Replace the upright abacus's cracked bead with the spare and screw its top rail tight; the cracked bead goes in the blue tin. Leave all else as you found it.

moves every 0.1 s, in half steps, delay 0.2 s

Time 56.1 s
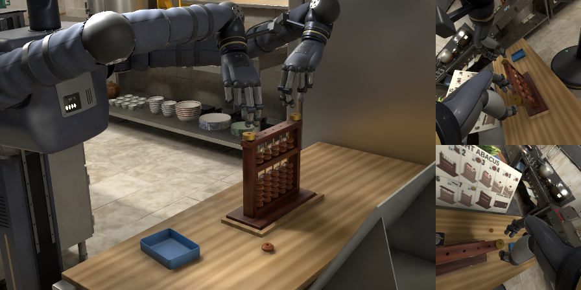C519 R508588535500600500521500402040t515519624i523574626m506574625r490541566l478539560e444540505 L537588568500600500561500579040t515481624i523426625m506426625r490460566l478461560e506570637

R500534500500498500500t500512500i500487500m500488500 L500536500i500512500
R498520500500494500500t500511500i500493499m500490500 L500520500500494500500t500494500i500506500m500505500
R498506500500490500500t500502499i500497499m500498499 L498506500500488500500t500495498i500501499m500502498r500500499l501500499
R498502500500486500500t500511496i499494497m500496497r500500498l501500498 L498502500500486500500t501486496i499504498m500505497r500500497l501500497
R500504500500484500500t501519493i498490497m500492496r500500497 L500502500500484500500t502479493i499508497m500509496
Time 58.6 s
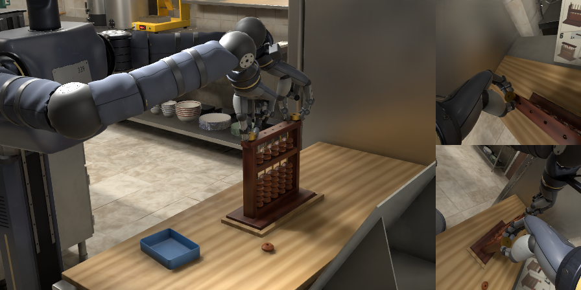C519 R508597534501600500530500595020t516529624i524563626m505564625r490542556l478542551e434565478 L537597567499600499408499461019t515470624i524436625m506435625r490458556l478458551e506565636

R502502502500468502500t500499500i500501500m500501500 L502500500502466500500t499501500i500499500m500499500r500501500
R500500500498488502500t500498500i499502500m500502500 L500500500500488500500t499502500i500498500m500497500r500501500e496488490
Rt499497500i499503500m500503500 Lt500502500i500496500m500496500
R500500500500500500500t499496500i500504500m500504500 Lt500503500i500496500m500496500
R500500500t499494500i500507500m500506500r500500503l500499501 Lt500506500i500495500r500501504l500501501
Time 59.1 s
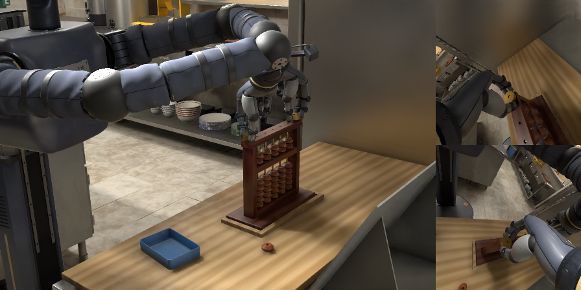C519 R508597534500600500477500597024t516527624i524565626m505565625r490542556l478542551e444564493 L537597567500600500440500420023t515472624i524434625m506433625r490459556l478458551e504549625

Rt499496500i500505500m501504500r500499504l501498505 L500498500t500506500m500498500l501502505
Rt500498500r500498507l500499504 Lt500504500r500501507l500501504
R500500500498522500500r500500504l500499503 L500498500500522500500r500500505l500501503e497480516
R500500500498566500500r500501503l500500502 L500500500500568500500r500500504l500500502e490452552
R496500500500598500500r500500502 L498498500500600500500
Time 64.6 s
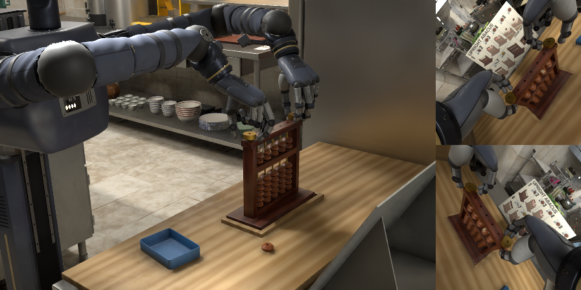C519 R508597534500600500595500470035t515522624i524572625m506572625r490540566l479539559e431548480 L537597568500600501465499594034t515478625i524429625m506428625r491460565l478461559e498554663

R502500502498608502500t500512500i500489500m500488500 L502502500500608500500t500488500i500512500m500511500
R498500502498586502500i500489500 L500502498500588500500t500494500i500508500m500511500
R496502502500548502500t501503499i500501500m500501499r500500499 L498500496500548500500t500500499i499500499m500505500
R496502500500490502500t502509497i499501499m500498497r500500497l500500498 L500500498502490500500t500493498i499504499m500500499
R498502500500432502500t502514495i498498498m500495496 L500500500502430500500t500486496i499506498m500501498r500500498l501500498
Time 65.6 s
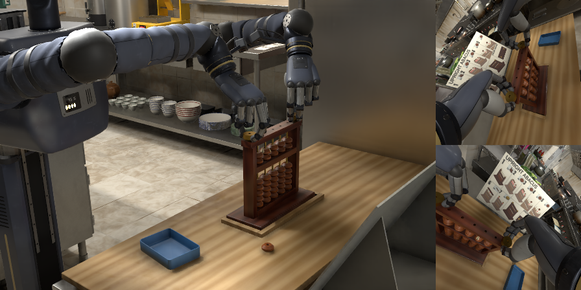C519 R508597535500600499581500441021t516530624i523566625m506566625r491540562l479539556e436546487 L537597568500600501496499600020t513471624i524436626m506436625r491460563l479461557e501565659

R500500498502410500500l500500498e464522455 L498500496500408500500m500505498r499500497l500500498
R500500498500410500500t499508498i499497499r500501497l500501498 L498500496500408500500l500499498e509490474
R500500498500410500500m500496499r500501498l500501498 L498500496500408500500t505483495r500499497l500499498
R500500498502412500500t499510497i500496498m500496498 L500500496502410500500
R502500498502412500500t500511497i500496499m500495498r500501499l500501499e512542504 L500500496502410500500i498509497r500499498l500499498
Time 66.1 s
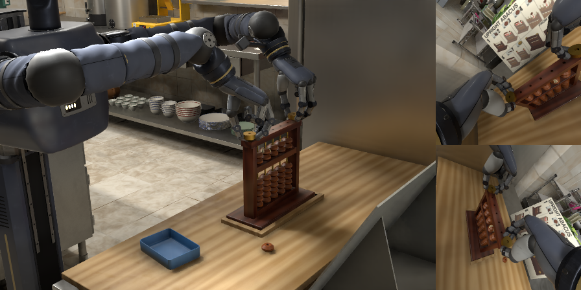C519 R508597534499600499597501522021t516529624i523565625m506565625r490540558l479540553e426551473 L537597568500600500422500562020t513471625i524436626m506437625r490460559l479460554e500561661

R502500498500410500500l500501499 L500500496502408500500e515474419
R502500500500404500500t500512497i499495499m500494499r500501499 L498500496502404500500
R502500500500400500500i499494499r499501499e552526554 L498502496502398502500t506483495m500506497r500499499l500499499e505456406
R500500500500392500500 L498502496502392502500e493428398
R500500502500402500500t499508498i500497499m500497499r500501500 L500500496504402502500t504490498i499506499m500504499e483426407
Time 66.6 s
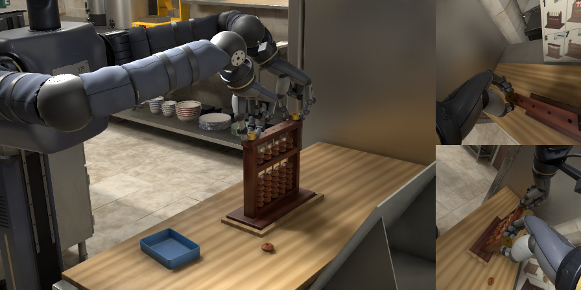C519 R508597534499600499548501588021t516529624i524565625m506565624r490542557l478542551e431563476 L537597568500600499402500481020t513470624i524436626m506436625r490459557l478459552e504556644

R500500502500440500500t500501500i500500499m500500499r501500500 L500500498504440500500t500499500i500501500m500501500r500501500l500501500e486456438
R500500502498492500500t500499500i500502500m500502500 L500500498502492500500t499501500i500499500m500499500r500501501l500501501e492476486
R500500500498552502500t500498500i500503500m500503500r500499500 L500500500500552502500t500503500i500498500m500498500e497486540
R498500500498592502500t499497499i500504500m500504500 L498500500500592502500t500504500i500497500m500496500
R496500500500602500500t500497500i500504500m500504500 L496498500500604500500t500506500i500494500m500494500r500500501l501500501
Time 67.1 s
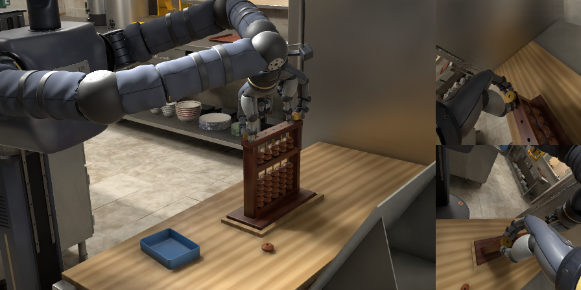C519 R509597534500600500488500599023t517528624i524566624m506565625r491542556l478542551e441564489 L537597567501600500431500428022t513471625i524434626m506435625r490459556l478459551e502543627

R496498502500600498500t500496500m500503500r500500501l500499501e440458440 L498498502500600500500t501507500m500493500r500502503l501501504e493510592
R498500500500594500500t499497500m500502500r500499502l500498504 L500500504500594500500t501504500i500497499m500496500r500501506l500500503
R498500500500588500500t499498500m500502500r500499506l500499503 L500500504500588500500t501501500m501500500r500500504l501502505
R500502500500584498500i500501500r500499505l501499506e478436497 L502500502500586500500m500501500r500500503
R500500502500582498500l501499504 L502500500498584500500t501499500m500501500r500500502e488524556
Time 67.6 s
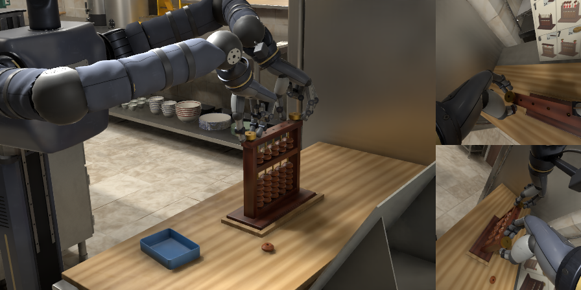C519 R508597534499600500569501572032t516523624i524570625m506570625r490541557l478541552e428557473 L537597567500600500400500508037t514479625i524428626m506427625r490461560l478460555e501544650

R498498502500584500500r500500502l501499504e507460520 L500500502498584502500r500500502l500500502
R500498502500584500500r500500502l500500502e523494523 L502498504498584502500r500500502
R502500500500584500500l500500502 L504500502498584500500
R502502500500586500500r500500502 L504502500500584500500r500500502
R500500500500588500500r500500502 L502500500500588500500e515552481
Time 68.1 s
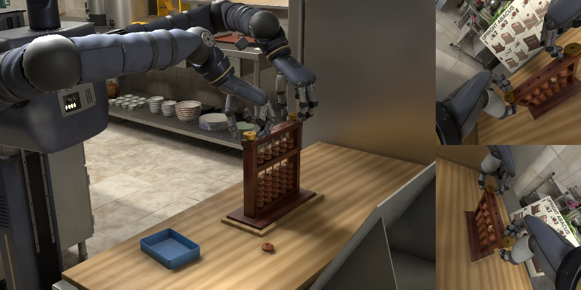C519 R508597534500600500600500503035t515522624i524571625m506572625r491540563l479539558e427546476 L537597568500600501436499577035t515478625i524428625m506428625r491460564l479461559e498551663

R500498502498592500500 L500498500500592500500e525570457
R500500502498600502500t500508500i500494500m501493500 L502502500500600502500t500491500i500508500m500508500e526566435
R502500500500608502500t500512500i500490500m501489500 L502502500500608502500t500488500i500512500m500512500
R500500500500590502500i500490500m500489500e544518571 L500502498498590502500t500489500m500511500
R496502500500552502500t500501499i500501500m500500499 L500500498500552500500t500497499i499500500m500501499r499499499
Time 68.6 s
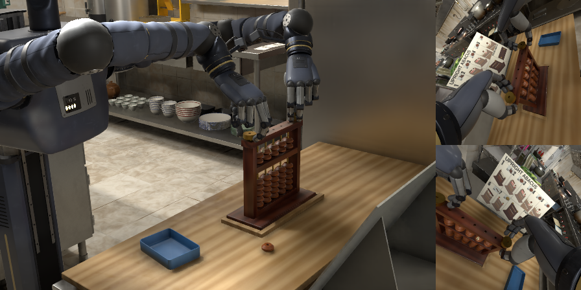C519 R509597535501600500568500427032t515523624i524570625m506570625r491540566l479539560e438541492 L537597568500600501515499599032t515477625i524430625m506429625r491460566l479461559e502565655

R496502502500522502500t502507498i499502500m499499498r499500498l500500498e515518518 L498500500502522498500t500491497i499501499m500501498r500499498l500500498
Rt503512496i499500499m500497497r500500497 Lt500485495i498503498m500503497r500500497
Rt502508498m500497499l501500497 Lr500500497l501500497
Rt502508498i499495499m500494499r500500497 Lt500485496i499507498m500507498r500500497
Ri499494499r500500497l501501497 Lt500490498i500505499m500506499r500500497l501499498
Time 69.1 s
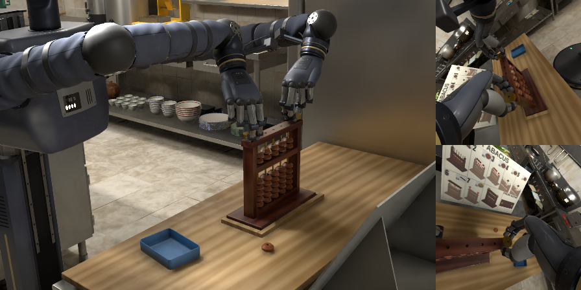C519 R509597535500600500530500404023t515529624i524566625m506567625r490540565l479539559e444545502 L537597568500600500557500582022t515471625i524435625m506434625r490460565l479461558e505566644

R498500498500474500500i499495499 L498498498500474500500t500488497i500506499r500500497l501499498
R498500498500428500500r500500497l500500498 L498500498500428500500t500488497i499504499r500500497l500500498
R498500498500402500500t500508498m500496498l500500498 L498500500500400500500t500488497i499503499m500504498l500500498
R498500498500400500500i500496499r500501497l500500498e451504420 L498498500500398500500t501488497i499504499m500505498r500499497l500500498e479484577
R498500498502404500500t498509498i500495499l500501498 L500498498500402500500t503487497m500506498l500499498
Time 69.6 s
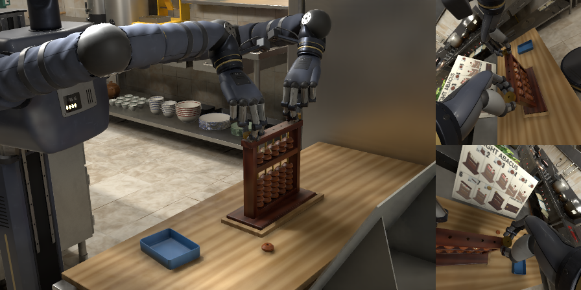C519 R509597534500600500552500415021t516529624i523565625m506565625r490540560l479540555e441544496 L537597568500600501535499594020t514471625i524436625m506435625r490460560l479460554e504567650

R498500498502408500500t498511497m500495498l500501498 L500498498498406500500t504486496i499505499m500507498
R498500498500408500500t499512496i499494498m500494498r499501499 L498498498498406500500t503485495i499506498m500508497r499499499l500499499
R500500498500410500500t499512497l500501499e462520455 L498500498500408500500l500499499
R500500498502412500500t499511497r499501499 L498500498500410500500r499499499
R500500498502414500500r500501499 L498498498500410500500
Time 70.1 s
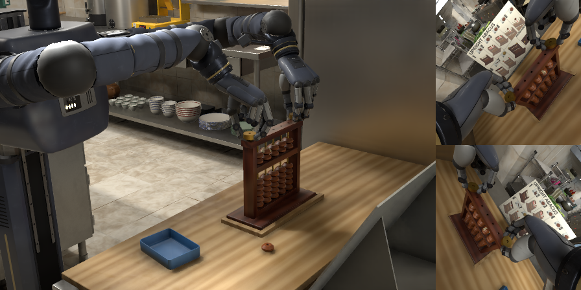C519 R508597534500600499599500488021t516530624i524566625m506565625r490541557l479541552e429549477 L537597568500600500447500585020t514470624i524436625m506434625r490459557l479459552e499562663

R500500498502414502500 L500498498502410500500
R500500498502412502500e510538502 L500498498502410500500
R500500498502410500500 L500498498502408500500
R500500498500406500500e535530531 L500498500502402502500
R500500500500400500500 L498498498502398502500t504486496r500499499e507468406
